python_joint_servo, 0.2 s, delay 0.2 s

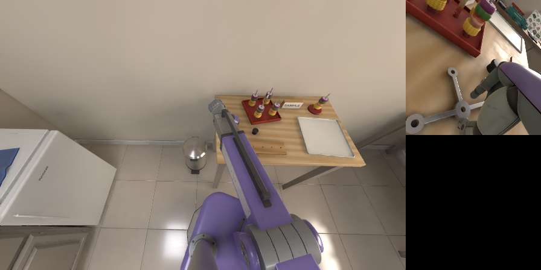R joints -34 79 117 -36 -89 107, 593 225 30, 0 0 -100, 35 -94 1, 18, tips 15 21 122, 15 73 123, 7 36 86, -8 32 78, -18 32 69. Torso joints 706. Base. Camera 20 197 810, 49 19 -85, 36 -93 0
arm.servo_j([-0.585, 1.377, 0.117, -0.632, -1.547, 1.867])
arm.gripper.move(0.018)
arm.move_thumb(0.015, 0.021, 0.122)
arm.move_index(0.015, 0.073, 0.123)
arm.move_middle(0.007, 0.036, 0.086)
arm.move_ring(-0.008, 0.032, 0.078)
arm.move_little(-0.018, 0.032, 0.069)
torso.move(0.706)
base.move(0.000, 0.000, 0.000)

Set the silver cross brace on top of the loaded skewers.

arm.servo_j([-0.584, 1.350, 0.119, -0.633, -1.524, 1.883])
arm.gripper.move(0.017)
arm.move_thumb(0.015, 0.022, 0.122)
arm.move_index(0.015, 0.071, 0.123)
arm.move_middle(0.007, 0.037, 0.087)
arm.move_little(-0.018, 0.032, 0.070)
